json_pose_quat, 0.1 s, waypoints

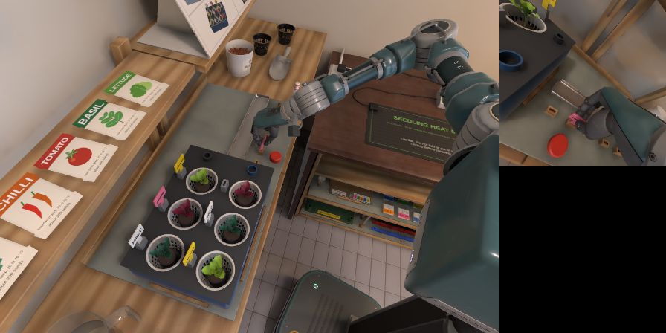R 505 -219 65, 3 0 -100, 98 20 3, 0, tips 15 38 124, 24 54 125, 7 53 125, -10 40 66, -22 39 59. Base. Camera 277 320 731, 26 -53 -81, -87 -50 5
{"arm": {"position": [0.505, -0.219, 0.065], "rotation": [0.009, 0.632, 0.775, 0.009], "gripper": 0.000, "thumb": [0.015, 0.038, 0.124], "index": [0.024, 0.054, 0.125], "middle": [0.007, 0.053, 0.125], "ring": [-0.010, 0.040, 0.066], "little": [-0.022, 0.039, 0.059]}, "base": [0.000, 0.000, 0.000]}

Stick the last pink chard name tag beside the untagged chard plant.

{"arm": {"position": [0.505, -0.217, 0.083], "rotation": [0.012, 0.631, 0.776, 0.011], "gripper": 0.001, "thumb": [0.017, 0.060, 0.115], "index": [0.022, 0.045, 0.121], "middle": [0.005, 0.042, 0.119], "ring": [-0.010, 0.040, 0.061], "little": [-0.020, 0.039, 0.055]}}
